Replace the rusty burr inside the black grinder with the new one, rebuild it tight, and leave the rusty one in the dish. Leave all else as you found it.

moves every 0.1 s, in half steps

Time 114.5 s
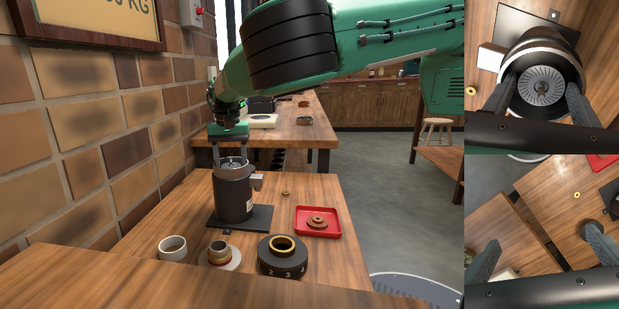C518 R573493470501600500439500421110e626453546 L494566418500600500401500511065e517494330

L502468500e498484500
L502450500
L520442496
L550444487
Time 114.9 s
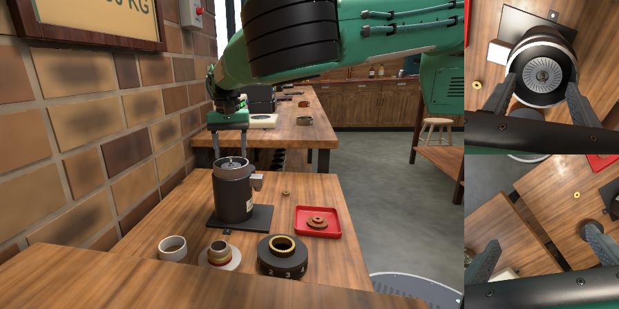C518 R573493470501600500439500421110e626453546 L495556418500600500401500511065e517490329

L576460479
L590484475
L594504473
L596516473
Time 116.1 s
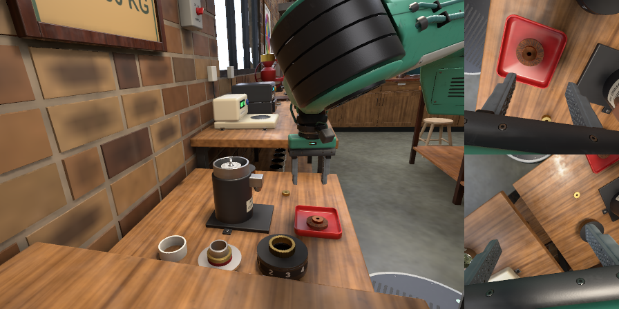C518 R573493470501600500439500421110e626453546 L547577403500600500401500511065e524497317

L530586492
L520580494
L514562498
L508540500
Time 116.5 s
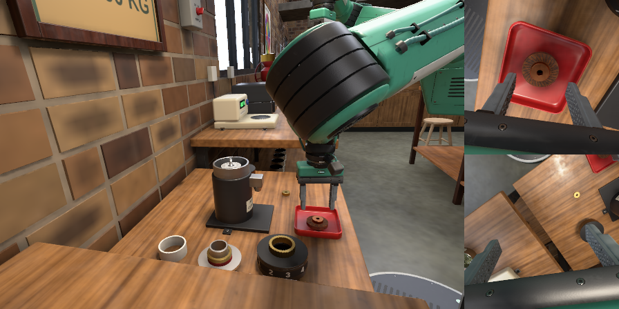C518 R573493470501600500439500421110e626453546 L551594401500600499401500511065e524505321

L504520500e494502508
Le496498506
hold
L502498500
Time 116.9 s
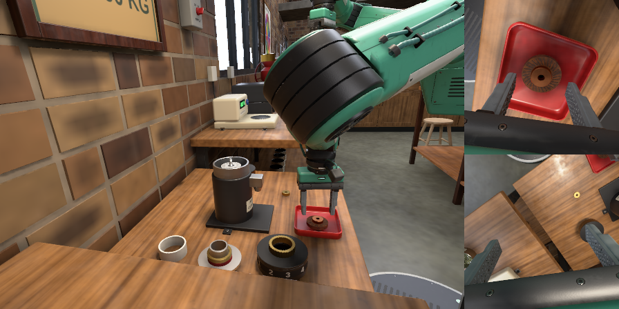C518 R573493470501600500439500421110e626453546 L552597401500600500401500511065e523506322

hold
hold
L502506498500500500477
L504514498
L504518500
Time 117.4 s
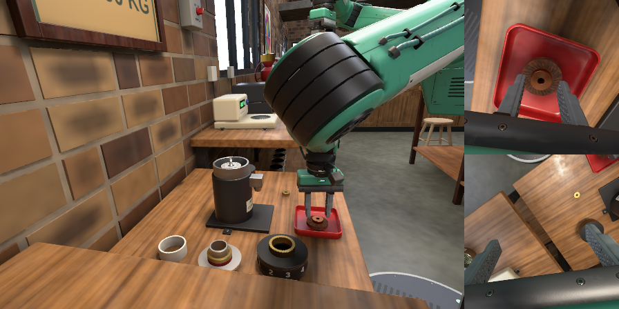C518 R573493470501600500439500421110e626453546 L552599401500600500401500511042e524506322

L504520500
L504516500
L502510500
L500504500
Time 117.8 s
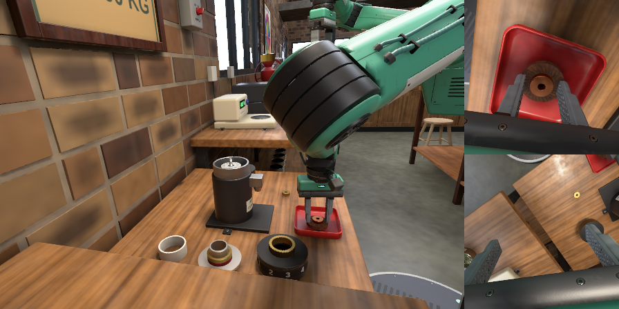C518 R573493470501600500439500421110e626453546 L552603401500600499401500511042e524508323

hold
hold
L504498500502500500460
L504498500502500500460
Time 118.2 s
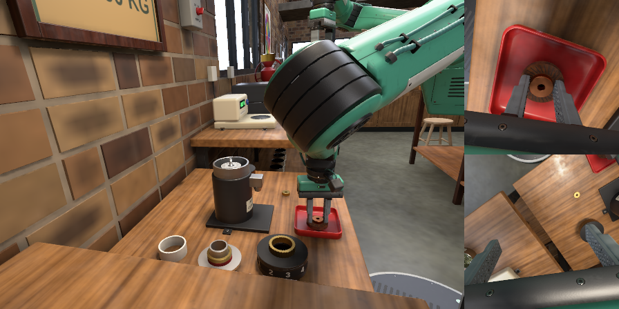C518 R573493470501600500439500421110e626453546 L552603401500600500401500511029e524508323

L502498500500500500469
hold
L502496502
L502492502
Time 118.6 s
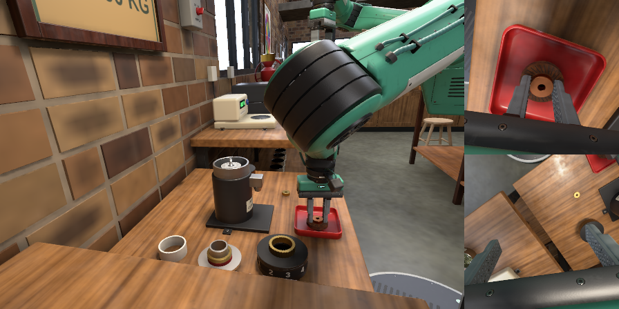C518 R573493470501600500439500421110e626453546 L552603401500600500401500511028e524508323

L502484500
L502470500
L502458500
L494442502
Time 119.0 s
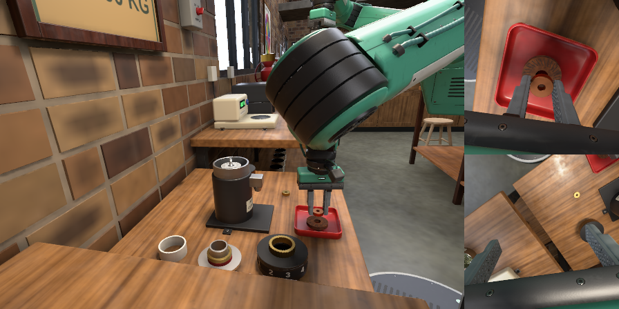C518 R573493470501600500439500421110e626453546 L551596401500600500401500511028e524506321

L484428504
L470420510
L456418514
L444420517e496460496
